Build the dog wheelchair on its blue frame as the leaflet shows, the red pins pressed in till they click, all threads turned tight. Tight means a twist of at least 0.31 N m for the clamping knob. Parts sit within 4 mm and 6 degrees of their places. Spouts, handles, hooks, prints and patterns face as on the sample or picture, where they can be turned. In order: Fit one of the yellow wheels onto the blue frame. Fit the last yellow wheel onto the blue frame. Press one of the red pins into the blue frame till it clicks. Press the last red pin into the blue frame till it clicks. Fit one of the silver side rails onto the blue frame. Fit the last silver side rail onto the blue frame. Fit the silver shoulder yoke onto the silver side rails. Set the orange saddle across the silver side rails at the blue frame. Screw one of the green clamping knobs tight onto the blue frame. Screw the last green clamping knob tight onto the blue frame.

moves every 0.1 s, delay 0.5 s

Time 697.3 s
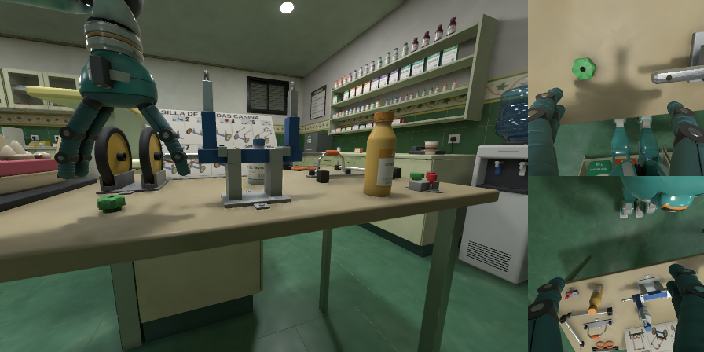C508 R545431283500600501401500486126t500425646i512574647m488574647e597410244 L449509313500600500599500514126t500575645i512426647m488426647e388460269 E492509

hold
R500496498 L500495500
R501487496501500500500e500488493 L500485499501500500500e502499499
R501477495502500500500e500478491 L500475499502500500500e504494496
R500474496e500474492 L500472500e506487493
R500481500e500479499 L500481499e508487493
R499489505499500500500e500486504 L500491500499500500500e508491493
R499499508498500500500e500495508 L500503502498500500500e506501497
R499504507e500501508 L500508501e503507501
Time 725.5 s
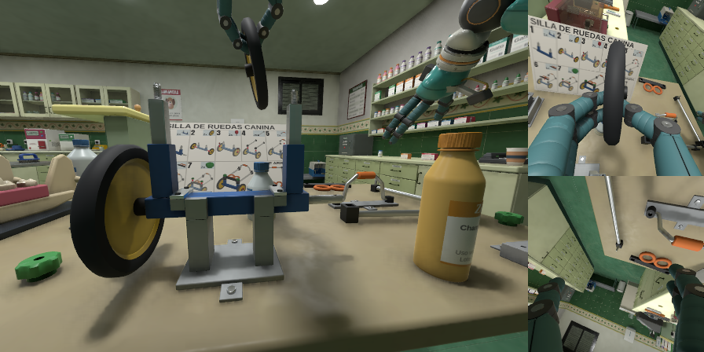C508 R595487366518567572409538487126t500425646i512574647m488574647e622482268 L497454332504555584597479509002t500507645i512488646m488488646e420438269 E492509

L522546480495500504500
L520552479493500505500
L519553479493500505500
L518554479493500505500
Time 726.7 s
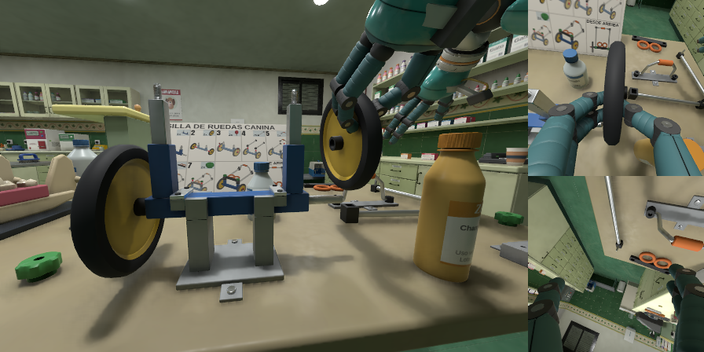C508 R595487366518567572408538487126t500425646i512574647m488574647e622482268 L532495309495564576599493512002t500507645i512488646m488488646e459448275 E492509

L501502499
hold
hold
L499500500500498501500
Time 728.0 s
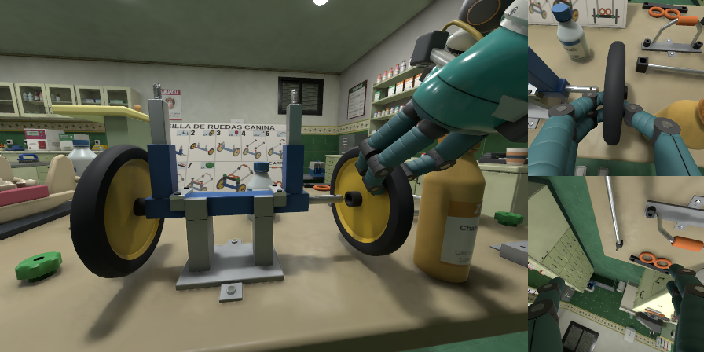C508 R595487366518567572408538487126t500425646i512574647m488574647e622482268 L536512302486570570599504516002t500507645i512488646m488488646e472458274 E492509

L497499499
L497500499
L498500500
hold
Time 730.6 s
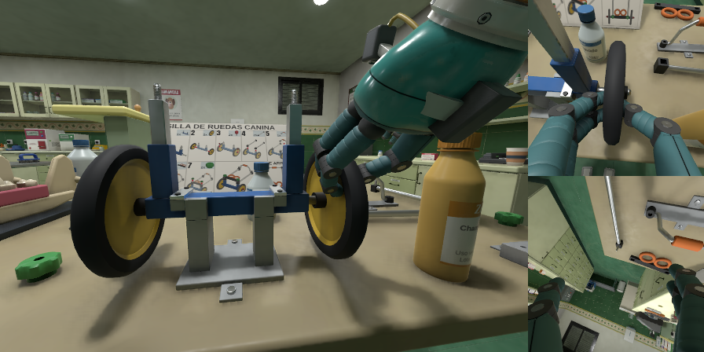C508 R595487366518567572408538487126t500425646i512574647m488574647e622482268 L522512300486570570599504517002t500507645i512488646m488488646e460452276 E492509

hold
hold
hold
hold
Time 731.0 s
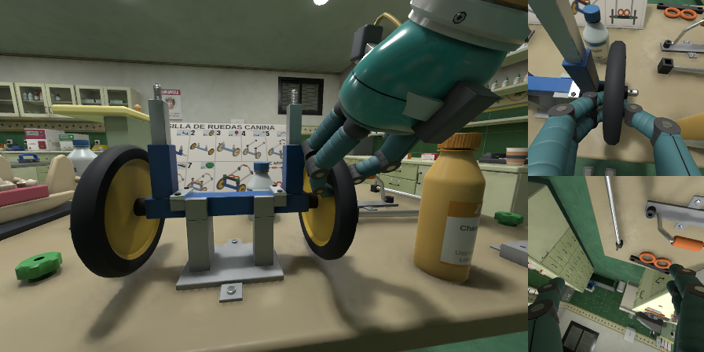C508 R595487366518567572408538487126t500425646i512574647m488574647e622482268 L520512300486570570599504517002t500507645i512489646m488488646e458452277 E492509

hold
hold
hold
hold
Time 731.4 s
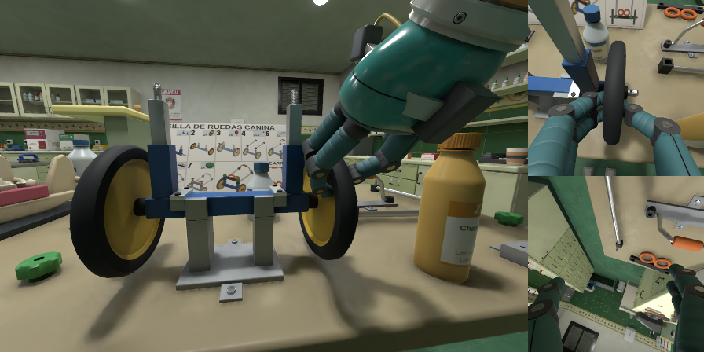C508 R595487366518567572408538487126t500425646i512574647m488574647e622482268 L520512300485570570599504517002t500507645i512488646m488488646e458452277 E492509

Lt500473484i500525487m500525487
R500500499t500507500i500493500m500493500 Lt500484493i500514494m500514494
R500501498498499499500t500512500i500488500m500488500 Lt500498500i500501500m500501500
R500503495496497498500t500511500i500489500m500489500 Lt500501500i500499500m500499500
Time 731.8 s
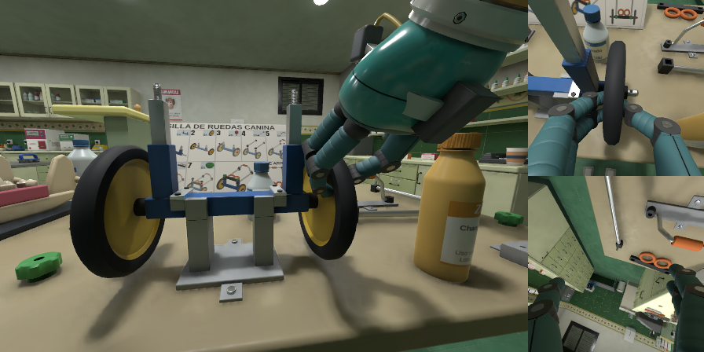C508 R595487366518567572408538487126t500425646i512574647m488574647e622482268 L520512300485570570599504517002t500507645i512488646m488488646e458452277 E492509

R501506491495494498500t500509499i500490499m500490499 Lt500502499i500497500m500497500
R501508487493491497500t500507500i500489500m500489500 Lt500503499i500497499m500497499
R501510483490489496500t500506500i500489500m500489500 Lt500509500i500493500m500493500
R501512480488487495500t500506500i500488500m500488500 Lt500512500i500491500m500491500
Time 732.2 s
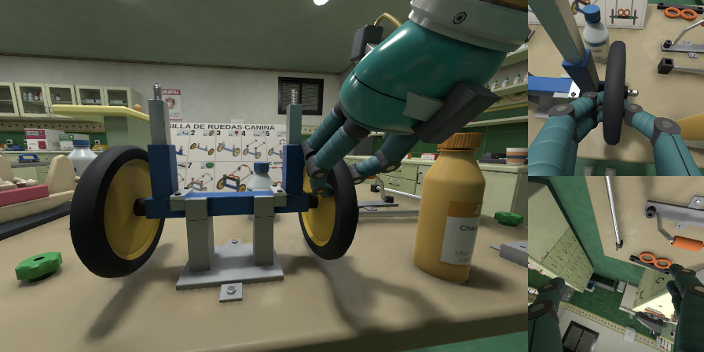C508 R595487366518567572408538487126t500425646i512574647m488574647e622482268 L520512300485570570599504517002t500507645i512489646m488488646e458452277 E492509

R501514477486484495500t500507500i500489500m500489500 Li500495500m500495500
R501515475486482495500t500507500i500489500m500489500 Li500498500m500498500
R501516475486481496500t500508500i500488500m500488500 L500500499t500502500
R501516475486481496500t500508500i500488500m500488500 L500499498
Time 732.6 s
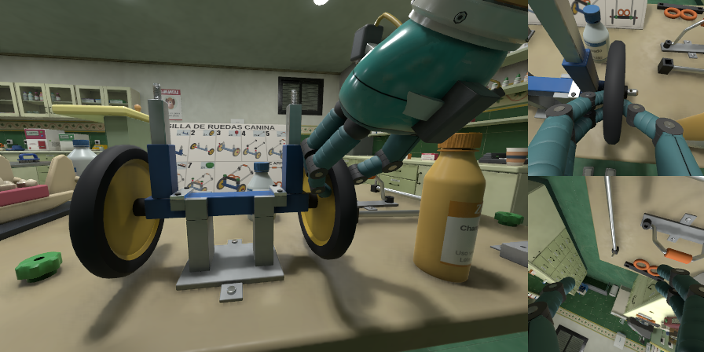C508 R596490362515572568411540477100t500440646i512557647m488557647e624481266 L520512300485570570599504517008t500511645i512485646m488485646e458452277 E492509

R502515475486481497500t500509500i500489500m500489500 L501497497e501492497
R502515475487480498500t500509500i500495500m500495500 L502493494e503484494
R502515475488480499500t500509500i500496500m500496500 L502488489e505481492
R501518475488480500500t500511500 L503485484e505484493
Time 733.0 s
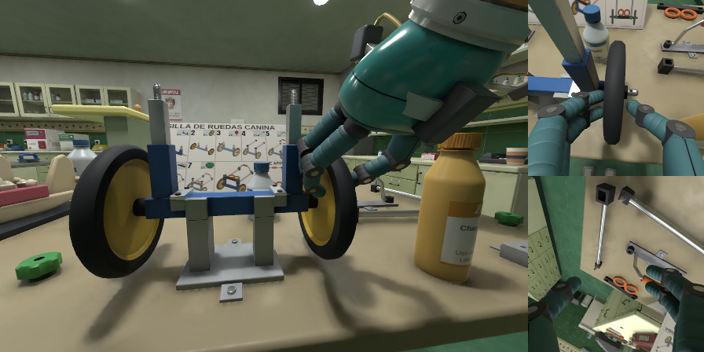C508 R596496352507583555423540450079t500448646i512544647m488544647e627479261 L520512300485570570599504517026t500522645i512479646m488479646e458452277 E492509

R501516475489479501500t500506499i500493499m500493499 L504480481500501499500e506477489
R501516475489479501500t500502500i500499500m500499500 L504478481498502498500e501473488
R502515475489479502500t500503500 L503474484495504495500e487478493
R502517475490479503500 L500471489490508490500
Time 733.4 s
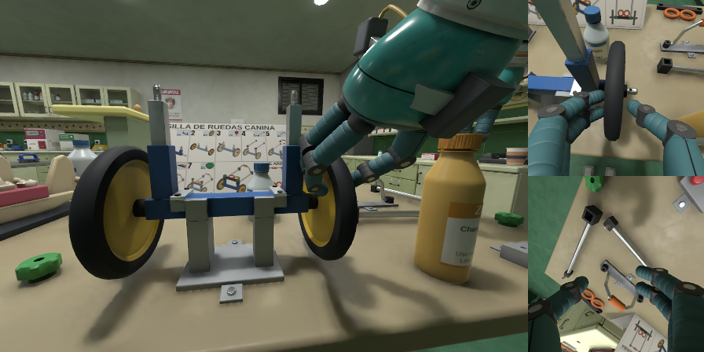C508 R596503341498592538443530423057t500458646i512532647m488532647e630477257 L520511298486570570599504517026t500522645i512479646m488479646e459449275 E492509

R501516476491479504500 L498468496484513484500
R500516476491479505500 L496467501481515481500
R500516476491479506500 L496471503482514482500
R501515477492481506500 L498477503486512486500
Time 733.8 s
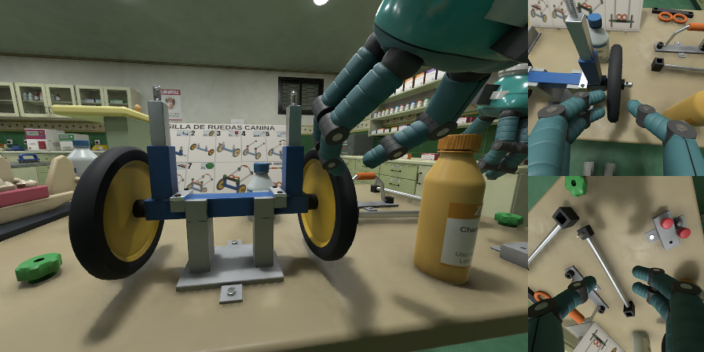C508 R597511330488597520470516406044t500466645i512528646m488528646e632477253 L521503291487570570599502515026t500522645i512479646m488479646e460439271 E492509

R502513480493483506500 L499485502491508491500
R502512484494486505500e501499497 L500492501495504495500
R501509487496489504500e502495495 L500496500
R500506490498492503500e501497498
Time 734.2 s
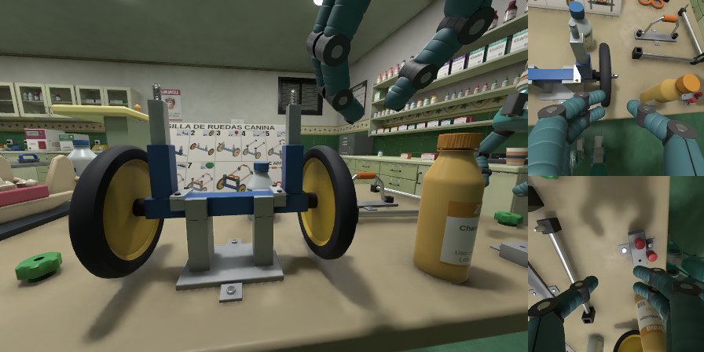C508 R597518318479598501500501400043t500469646i512529647m488529647e634478249 L522490287514583553599483500026t500522645i512479646m488479646e440438273 E492509

R500505493498495503500e501501498 L500501500500500500500
R500501497499497502500 L500500500
hold
R500500500
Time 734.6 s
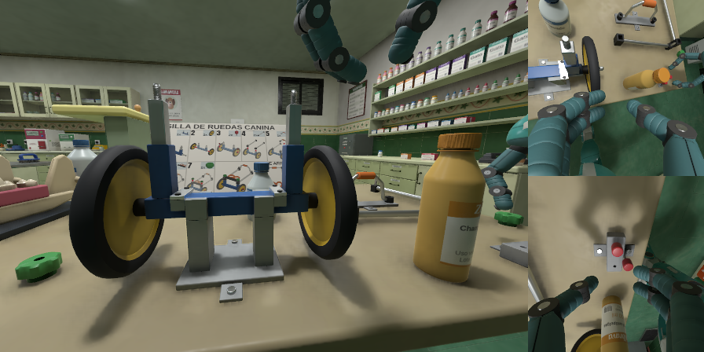C508 R597523310473595486524493403043t500469646i512529647m488529647e635480248 L522483288532587538594468492026t500522645i512479646m488479646e428443274 E492509

hold
hold
R501504500t500506500i500495500m500495500
R502508500
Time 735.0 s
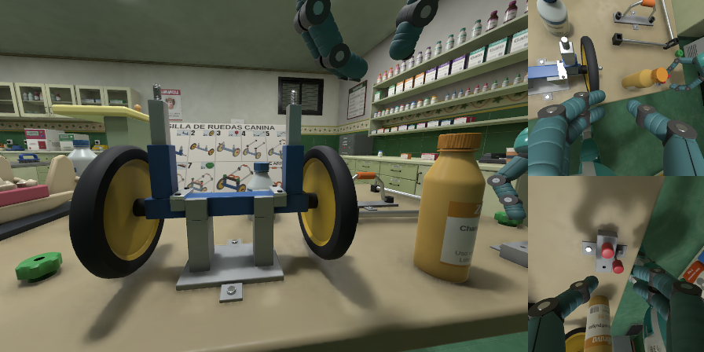C508 R597525306471593480535490407043t500469646i512529647m488529647e635479246 L522482288534587537594467491026t500522645i512479646m488479646e428443274 E492509

R501511499i500495500m500494500
R500512498t500503499i500497499m500497499
R498512498t500511497i500492498m500492498
R497510498t500504499i500497499m500497499
R498507498t500508498i500493499m500493499
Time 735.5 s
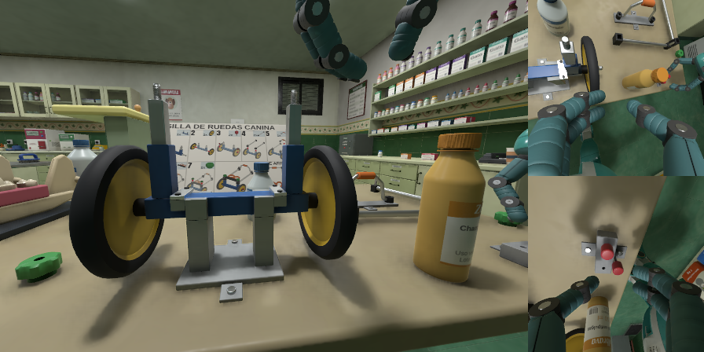C508 R598527306471593479535490407039t500471646i512528647m488528647e635479246 L522482288534587537594467491026t500522645i512479646m488479646e428443274 E492509

R499505499t500496501i500502501m500502501
Ri500502501
Rt500495502
hold
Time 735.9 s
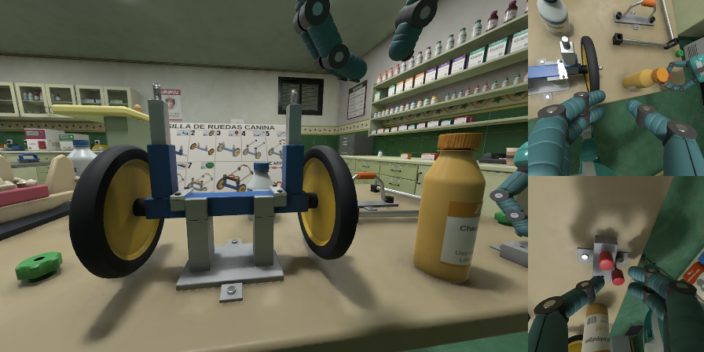C508 R597532305471593479535490407025t500479644i512521646m488521646e635481246 L522482288534587537594467491026t500522645i512479646m488479646e428443274 E492509

hold
Rt500505500i500496500m500495500
hold
Rt500505500i500495500
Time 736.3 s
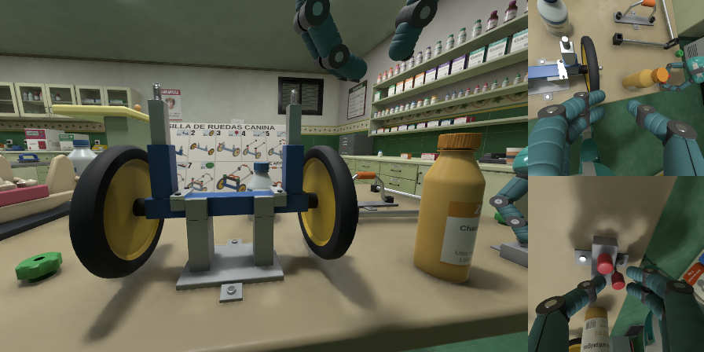C508 R597533305471593479535490407026t500478645i512521646m488521646e635482245 L522482288534587537594467491026t500522645i512479646m488479646e428443274 E492509

Rt500505500i500495500m500495500
Rt500505500i500496500m500495500
Rt500505500i500495500
Rt500505500i500495500m500495500
Rt500501500i500495500m500499500
Rt500499500i500495500
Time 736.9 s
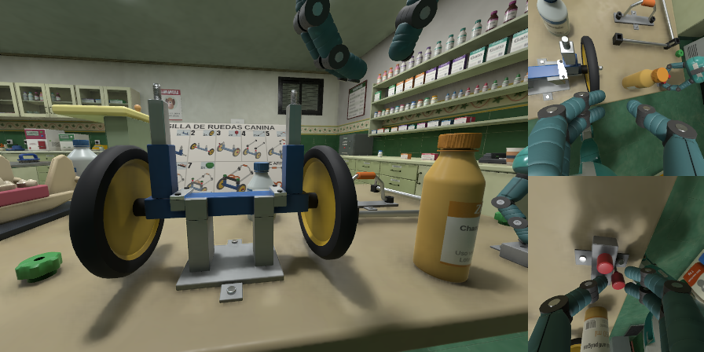C508 R597533305471593479535490407019t500482645i512518646m488518646e636482245 L522482288534587537594467491026t500522645i512479646m488479646e428443274 E492509

Rt500502500i500499500m500499500
Rt500506498i500499499m500496499
Rt500509496i500498498m500494498
Rt500508497i500496498
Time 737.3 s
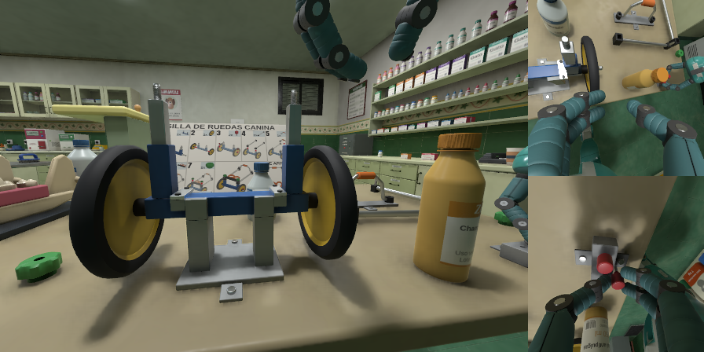C508 R597533305471593479535490407010t500486646i512513646m488514647e636482245 L522482288534587537594467491026t500522645i512479646m488479646e428443274 E492509

Ri500495498
Rm500493498
hold
hold
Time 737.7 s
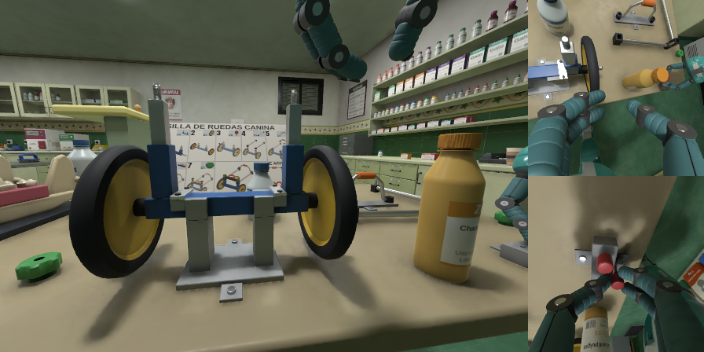C508 R597533305471593479535490407009t500486646i512511647m488514647e636482245 L522482288534587537594467491026t500522645i512479646m488479646e428443274 E492509

R500497500t500507497i500495498
R500492500m500493497
R499484500t500508497
R497478502
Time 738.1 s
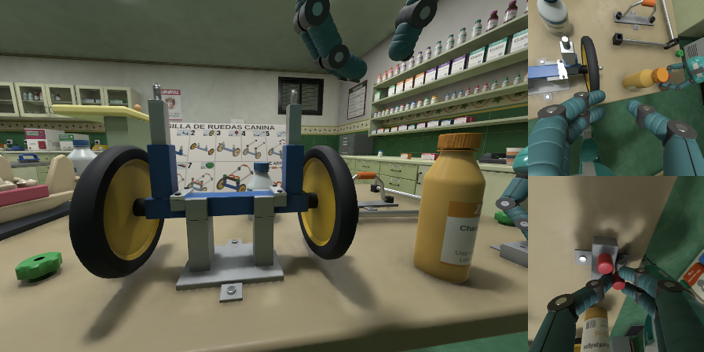C508 R597533305471593479535490407007t500488645i512511646m488513647e636482245 L522482288534587537594467491026t500522645i512479646m488479646e428443274 E492509

R490476507
R480478513i500494498e491499520
R468482520500500499500e485501531
R459484525m500492497e480500537
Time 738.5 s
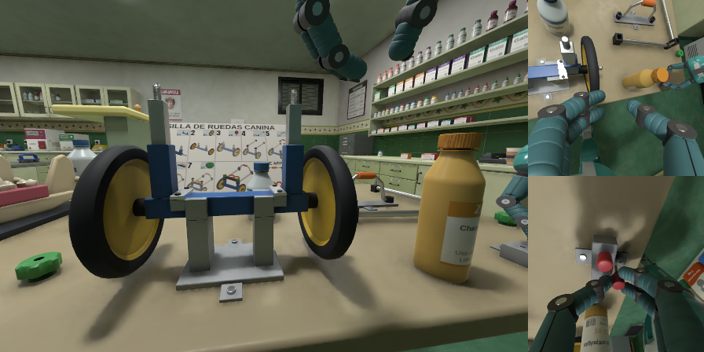C508 R597532305471593479535490407007t500488646i512511646m488513647e635481245 L522482288534587537594467491026t500522645i512479646m488479646e428443274 E492509

R454487528500500499500e475498541
R453486530501500499500t500509496e472494540
R452486530501500499500e469493539
R452486528501500499500e467490537
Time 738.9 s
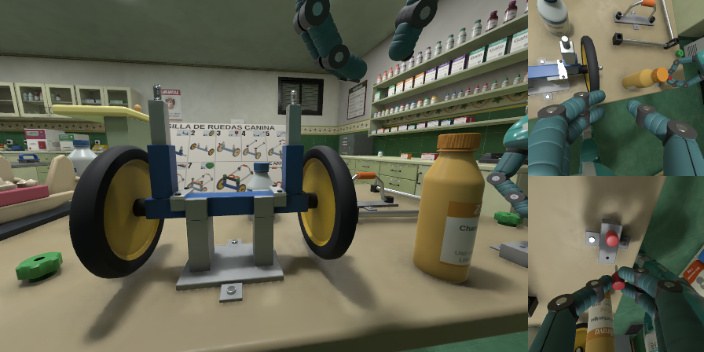C508 R592522308471593480535490407007t500488646i512511646m488513647e633480250 L522483288534587537594467491026t500522645i512479646m488479646e428443274 E492509

R453486525501500499500e466491533
R454486519501500499500e467489528
R456488507501500499500e474488520
R458489495501500499500e481491513
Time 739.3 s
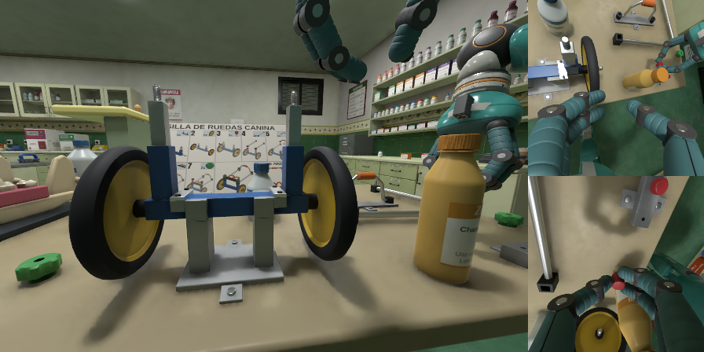C508 R576517317472594479535490407006t500488646i512511646m488513647e623479266 L522483288534587537594467492026t500522645i512479646m488479646e428444273 E492509

R461490480501500499500
R462490470
R467492467501500500500
R473494471
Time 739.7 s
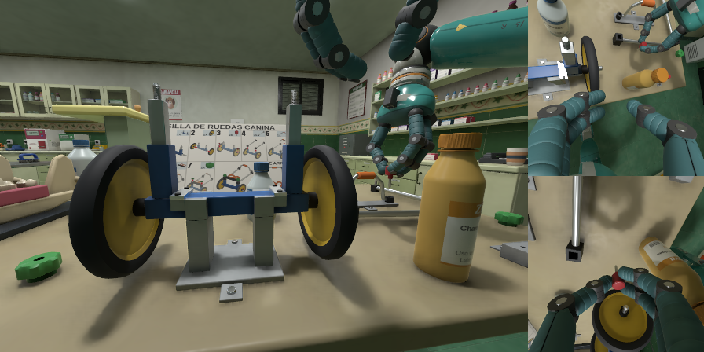C508 R553510330474595480535490407006t500488645i512511646m488513647e608474281 L522482288534587537594467491026t500522645i512479646m488479646e428443274 E492509

R482496479500500499500
R489497487
R495499494
hold
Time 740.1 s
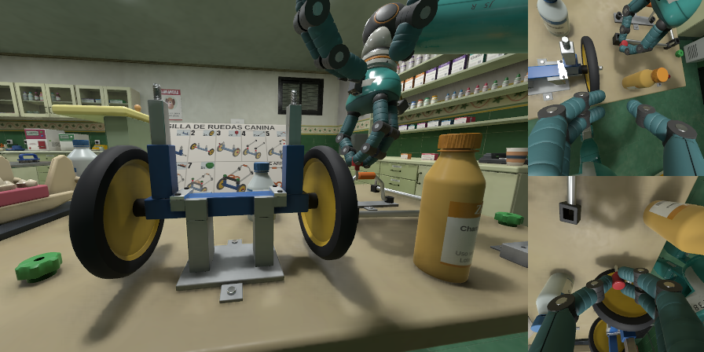C508 R538506325476595481535490407006t500488645i512511646m488513647e603472285 L522482288534587537594467491026t500522645i512479646m488479646e428443274 E492509

hold
hold
R500501500500499501500
R499503500500499502500
